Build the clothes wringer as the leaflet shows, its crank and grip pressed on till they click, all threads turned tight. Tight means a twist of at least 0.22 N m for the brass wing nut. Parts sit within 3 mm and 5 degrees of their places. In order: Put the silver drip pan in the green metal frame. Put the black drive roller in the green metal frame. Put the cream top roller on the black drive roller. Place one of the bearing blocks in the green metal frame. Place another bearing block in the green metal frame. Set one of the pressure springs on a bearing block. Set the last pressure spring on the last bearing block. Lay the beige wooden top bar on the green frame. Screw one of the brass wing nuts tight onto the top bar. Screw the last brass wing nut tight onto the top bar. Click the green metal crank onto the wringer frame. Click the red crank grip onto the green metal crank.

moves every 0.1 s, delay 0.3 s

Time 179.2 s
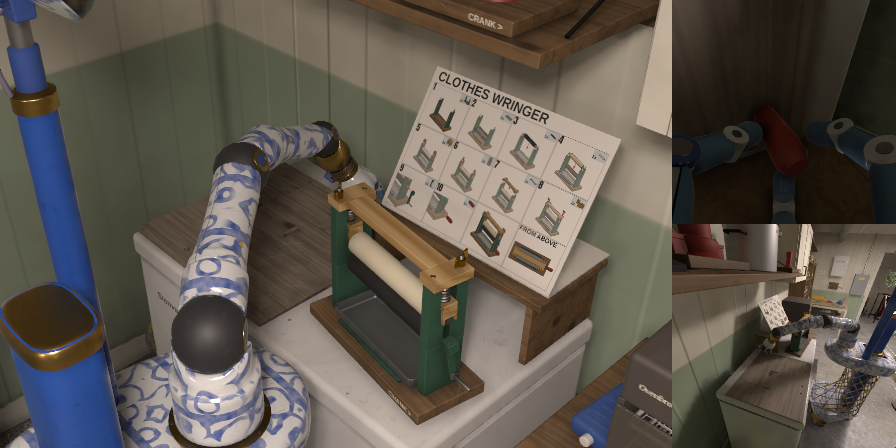C534 R516767645551586511584448517039t500473647i524514646m476514646e452689568

Rt500505500i496498500m504498500
Rt500505500i496498500m504498500
Rt500505500i496498500
Rt500505500i496497500m504498500
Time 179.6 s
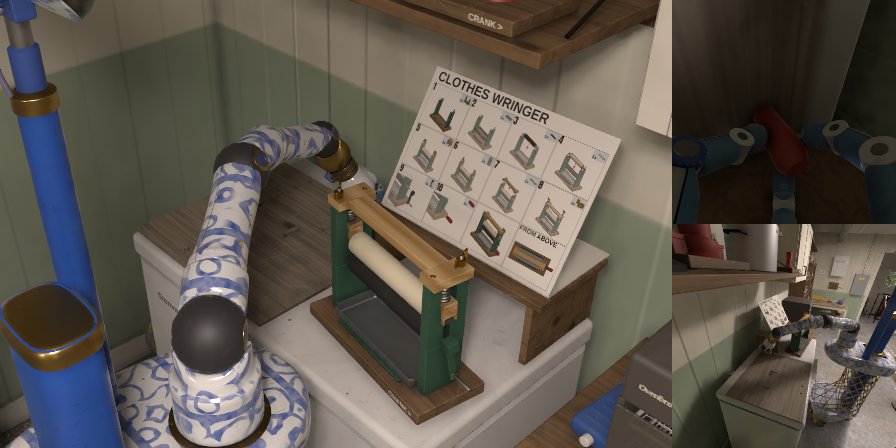C534 R516767645551586511584448517030t500478647i521512647m480512646e452689568

Rt500502499i496497498m503498499
Rt500506497i491494495m509495496
Rt500509495i486492492m513493493
Rm513493493
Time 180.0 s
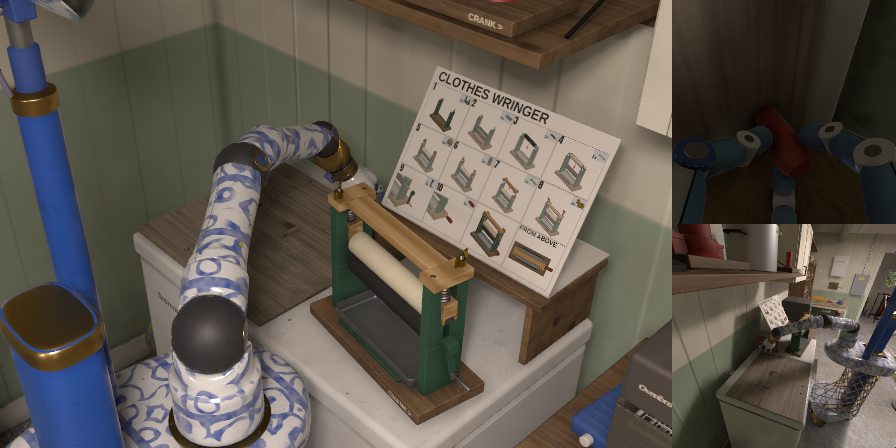C534 R516766645551586511584448517025t500482647i519511647m482511647e452689568

Ri487494494m513494494
Rm513495494
hold
hold
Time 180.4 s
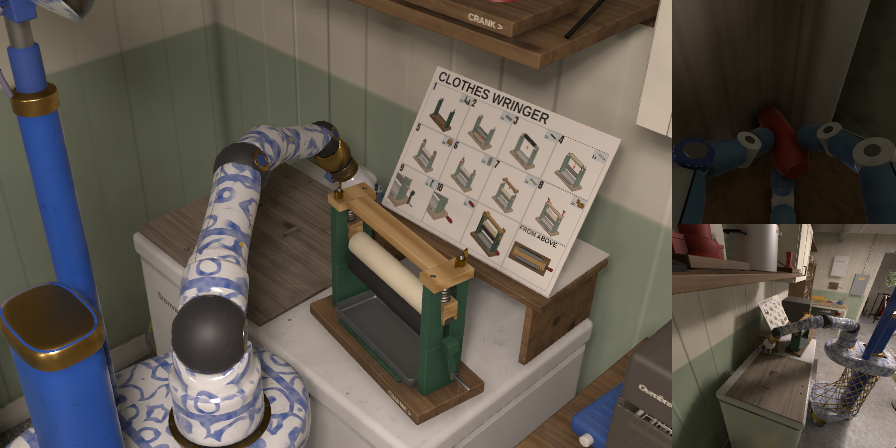C534 R516767645551586511584448517022t500483646i518510646m483509646e452689568

R497485499500501501500
R493469499501501501500
R483454497504501502500
R473447495505502503500
R467448493506502504500
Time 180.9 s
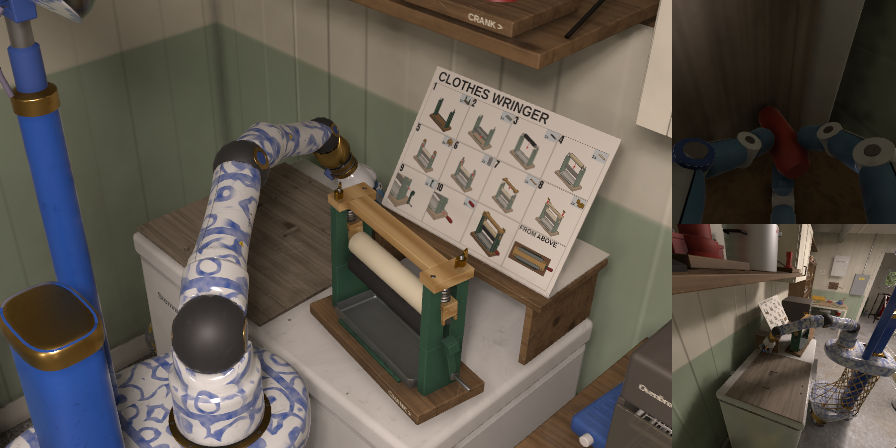C534 R515761645550586511584449516022t500483646i518510646m483509646e452686566

R467455491507503504500
R476463485508503505500
R488468478509504506500
R505470466511504508500e499455463
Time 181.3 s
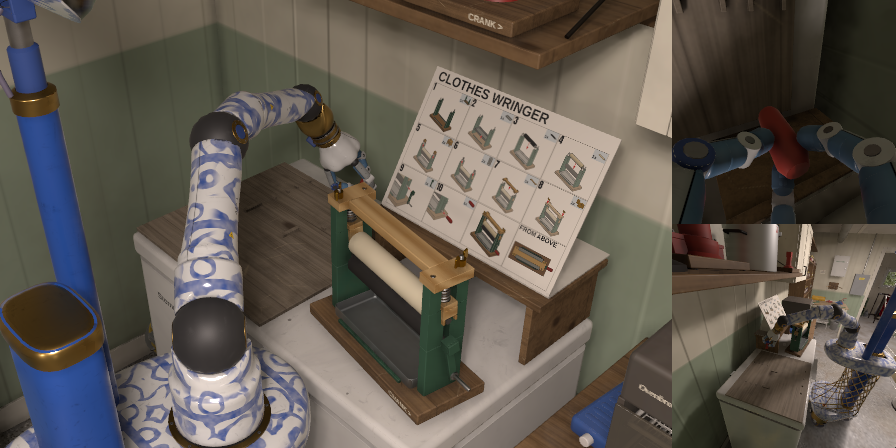C534 R503740642546587518587452510022t500483646i518510646m483509646e443667558

R518470455512505510500m513496494
R530472447513505511500
R536476445513505512500
R541479445511505512500
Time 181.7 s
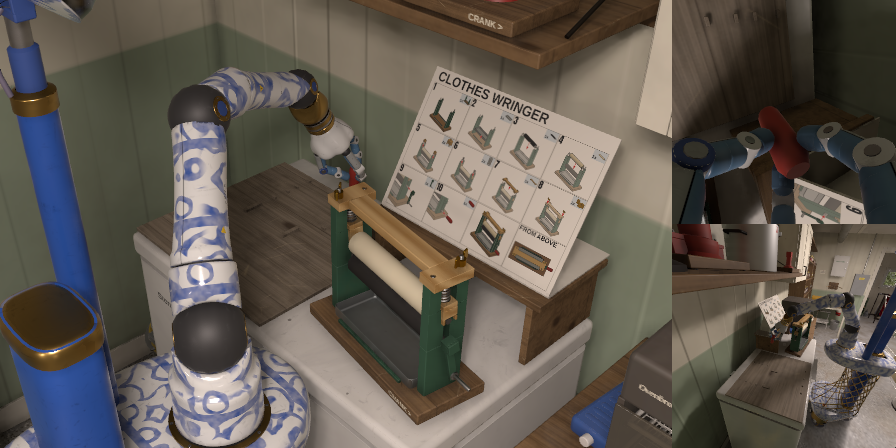C534 R503727629538588530592461498022t500483646i518510646m483509646e442648543

R543482446510505512500
R544484447510505511500
R544485447510504511500i486495494m513496494
R544487446510504512500
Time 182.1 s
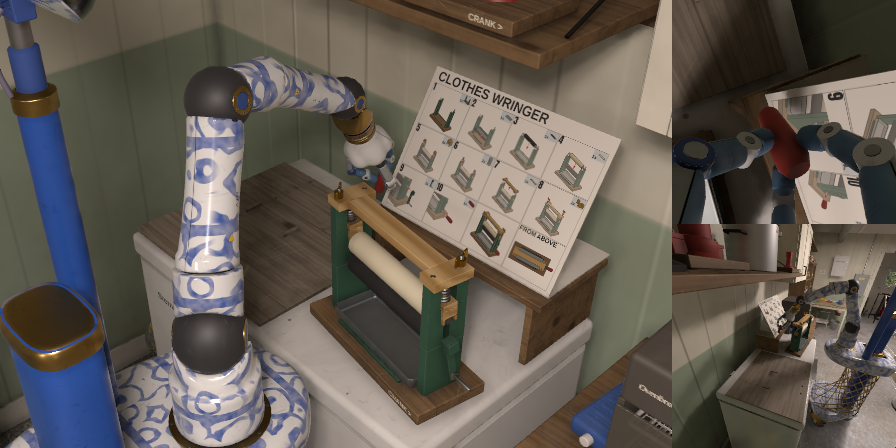C534 R518718607526586543597478486022t500483646i518510646m483509646e455634521

R544488446509504512500
R543490445509503512500e521502490
R542491444509503512500
R539493443509503512500
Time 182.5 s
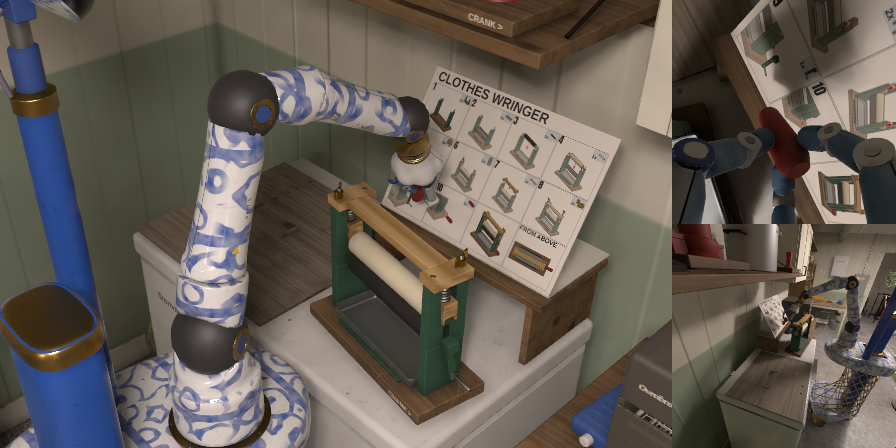C534 R537712585515583554597497477022t500483646i518510646m483510646e465631509

R537496441508503512500
R533500438507503512500
R528505437507502512500
R521511436506502512500
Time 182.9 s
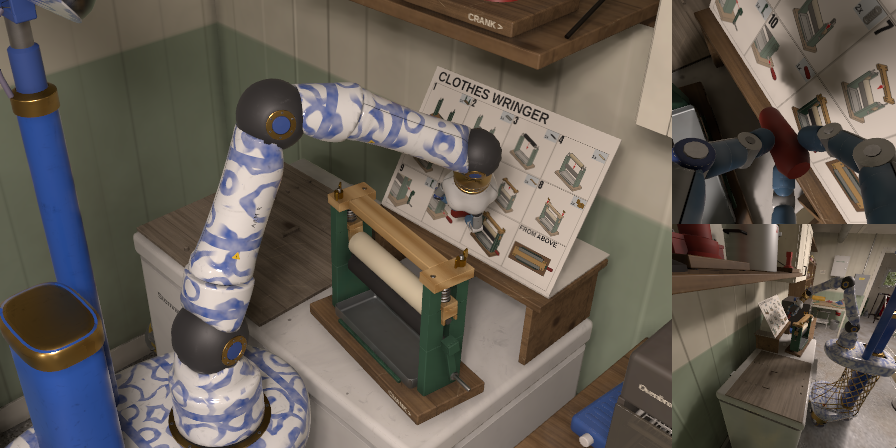C534 R553709562504576564595517474022t500483645i518510646m483510646e476634506

R513517436505502511500
R505527439505502511500t500507497i486494493m514496494
R499537443506501512500
R496547450506501513500e541530485
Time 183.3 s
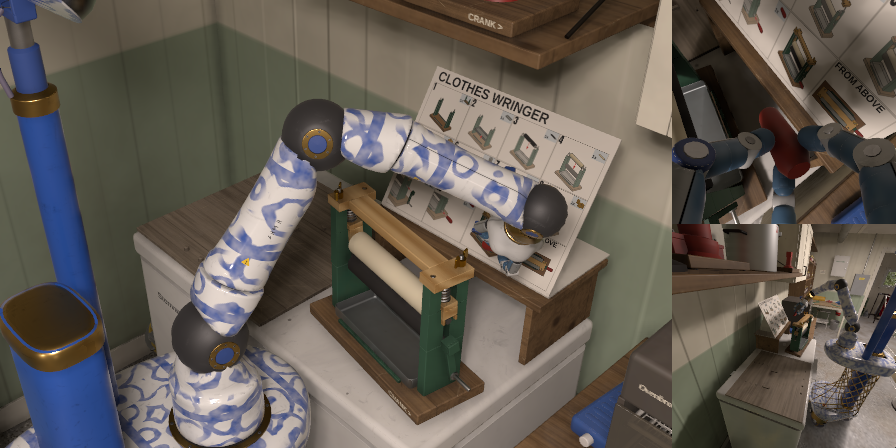C534 R562713535494570571590535473022t500483645i518510646m483510646e491640501

R494554456506501515500e543537484
R492559464506501517500e544545482
R491562469507501518500e542551479
R491563475506501518500e538556479
